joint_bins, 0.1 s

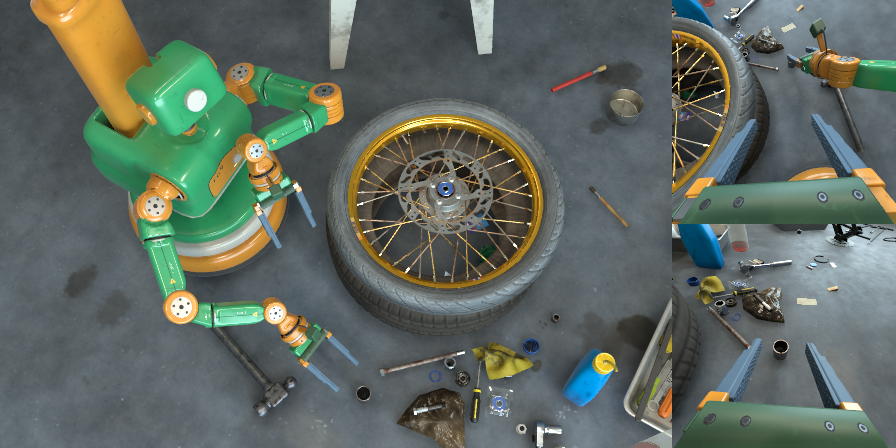R joints 59 45 -83 83 13 -45 -101, 563 -238 125, 81 -10 -58, -12 -99 0, 64. L joints 101 10 -73 122 74 -97 -96, 337 -50 314, 51 -26 -82, -44 -90 1, 80. Torso joints 52. Camera 836 -517 1822, -26 32 -91, 86 51 -6

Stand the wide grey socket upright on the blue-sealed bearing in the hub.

129 129 127 129 128 128 128 204 128 128 129 128 129 127 128 255 120
